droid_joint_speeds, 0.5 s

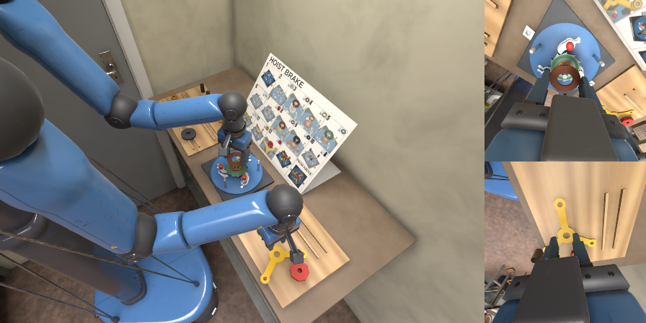R joints 22 0 105 0 -105 -111, 410 -346 80, 0 0 -100, 100 -1 0, 30. L joints -36 18 87 0 -104 66, 455 -54 102, 0 0 -100, 50 -86 0, 59. Torso joints 803. Base. Camera 210 -524 790, 30 52 -80, 86 -51 -1

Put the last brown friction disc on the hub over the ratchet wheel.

[0.00, 0.00, 0.00, 0.00, 0.00, 0.00, 0.68, -0.02, -0.02, -0.03, -0.05, 0.06, 0.01, 0.47, 0.000, 0.000, 0.000, 0.000]
